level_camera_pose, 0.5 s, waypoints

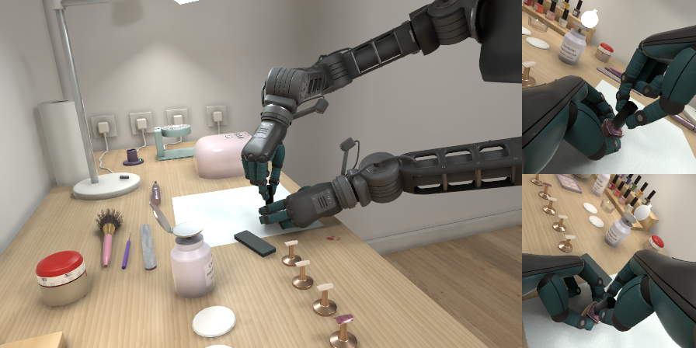R 1 263 678, 0 100 1, -59 0 -81, 3, tips 13 33 124, 17 58 125, 7 44 64, -10 42 57. L 6 304 676, -67 45 59, 66 0 75, 21, tips 15 -29 124, 23 -66 125, 8 -66 125, -10 -43 55. Base. Camera 1067, -2 31 95, 100 5 0
R500566419500600501441500419003t500500500i500500500m500500500r500500500 L502576419433545559566500575021t500500500i500500500m500500500r500500500 B500500500

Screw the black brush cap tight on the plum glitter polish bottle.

R500566419499600500400499503000t505514496i501486495m500501499r500501499 L502576419434546559566500575007t504467486i499518494m499515494r500501501
